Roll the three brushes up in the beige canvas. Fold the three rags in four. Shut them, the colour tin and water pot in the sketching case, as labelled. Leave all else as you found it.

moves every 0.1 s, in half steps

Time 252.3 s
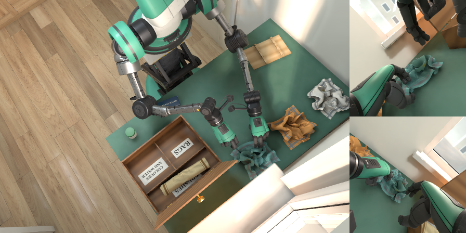C569 R519827337506600493559491419059t515510624i524584626m506584625r490540566l478539560e425813375 L551845338507593463482537591034t515477624i523429625m506429626r490460566l479461560e537820461

L500502503t500500501m500501499
L499502506t500495500i500502500m500504499r500500499l500500499
L501504507t501490498i500505499m500506498r500500497l500500497
L501504507t501487497i499507499m500508498l501500497
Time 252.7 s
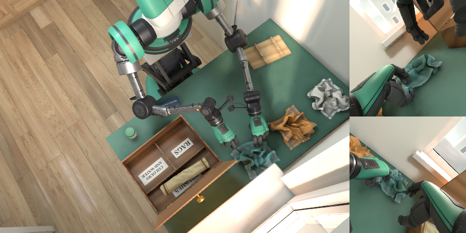C569 R519827337506600493559491419059t515510624i524584626m506584625r490540566l478539560e425813375 L551846339507593463482537591023t515471623i523432625m506433624r490460564l478461558e537821462

L498502507t501489497i499507499m500507498r500500497
L498500507t501493498r500500497l501499497
L498500507t500495499i500504499m500503499
L498502507m500503500r500500497
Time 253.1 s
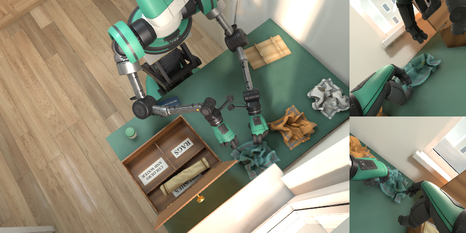C569 R519827337506600493559491419059t515510624i524584626m506584625r490540566l478539560e425813375 L550846340507593463482537591009t516462621i523438624m506439623r490460561l479460555e538822463

L498502507t500497500i500503500r500500497l500500498
L498502507m500503500l500500498
L499502506t500497500i500503500r500499497l500500498
L498502504i500503500m500503500l500499498
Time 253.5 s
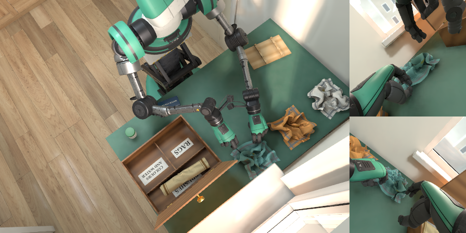C569 R519827337506600493559491419059t515510624i524584626m506584625r490540566l478539560e425813375 L550847341507593463482537591001t516458621i523441624m506442623r490459558l479460553e538822465

L500500503t500497499m500503500
Lt500497499i500503500m500503500r500499499
Lm500503500l500499499
Lt500497500r500499499
Li500502499m500503499r499499499
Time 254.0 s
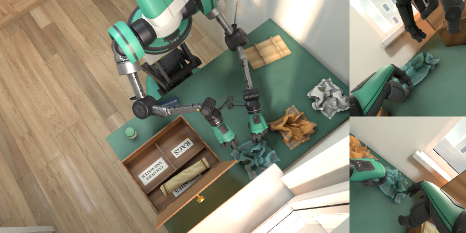C569 R519827337506600493559491419059t515510624i524584626m506584625r490540566l478539560e425813375 L550847341507593463482537591000t516456621i523444624m506445623r490458556l478458551e538823465

Lt500496499i500503499r499499499
Lm500504499
Lt500496499
hold
Li499502500
Lt500495498m499504498
L501492504i500503499
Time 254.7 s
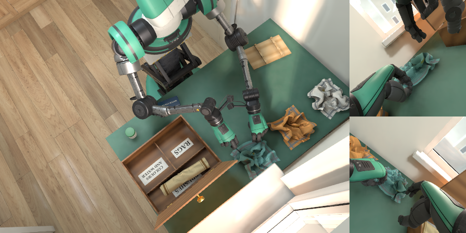C569 R519827337506600493559491419059t515510624i524584626m506584625r490540566l478539560e425813375 L550847341507593463482537591000t516456621i523446624m506445624r490457556l478458551e538823465

L502486509i500503499
L503482510503500500500
L503482510
L503480510
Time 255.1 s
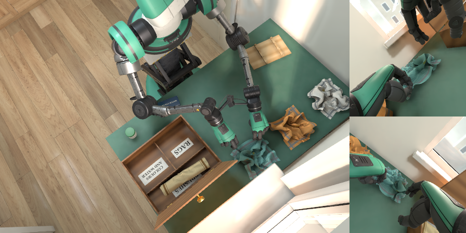C569 R519827337506600493559491419059t515510624i524584626m506584625r490540566l478539560e425813375 L551843343507593464482536592000t516456621i523446624m505446624r490457556l478458551e539822466

L502482509
L502482509503500500500
L503482510
L503480510503500500500
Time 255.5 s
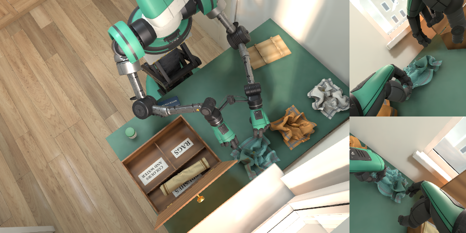C569 R519827337506600493559491419059t515510624i524584626m506584625r490540566l478539560e425813375 L551840345507594466482535592000t516456621i523446624m505446624r490457556l478458551e540821467

L503484510
L502488506
L500496503
hold
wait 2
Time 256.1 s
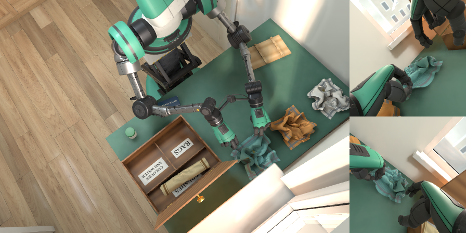C569 R519827337506600493559491419059t515510624i524584626m506584625r490540566l478539560e425813375 L552838346507594466482534592000t516456621i523446624m505446624r490457556l478458551e541821467

R491498511499494498500 L494488515500504500500
R480498522497488497500t500501500 L488476529498508501500
R475500529496486495500i500499500m500499500 L484470537497508500500
R475498529496486495500 L484470537497510500500
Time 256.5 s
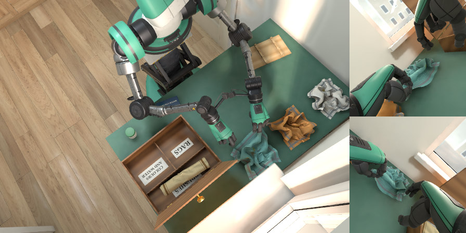C569 R516826340508599492563489423059t515510624i524584626m506584625r490540566l478539560e420815375 L550834351505594465486535592000t516456621i523446624m505446624r490457556l478458551e543822472

R476500528497484497500t500505500i500498500m500498500r500500499l501500499e459508498 L484472537497510500500
R478500526497484497500t500501500i500500499m500499500l501500500 L484472537497510500500
R475500526497486497500i500499500 L481474537498510501500
R475500526497486497500t499500500 L482476538498510501500
